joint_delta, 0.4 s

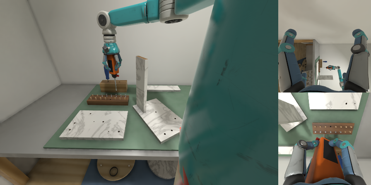R joints 62 64 -62 61 88 -84 24, 537 -490 230, -1 0 -100, 97 -25 -1, 37, tips 0 -25 122, 24 0 122, 0 25 122, -26 0 122. L joints -11 31 22 75 129 -63 122, 397 497 154, 85 -52 -1, 37 60 71, 126, tips 0 86 115, 86 0 114, 0 -86 115, -86 0 115. Torso joints 621. Base. Head -59 30. Camera 123 -78 400, 45 -74 -50, -86 -52 0

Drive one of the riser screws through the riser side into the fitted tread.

R494489499488495509496485t500537472i453502457m501453455r547502457 L500500500499500500500500t500500500i501500499m500500500r500500500 B500500500 E501500
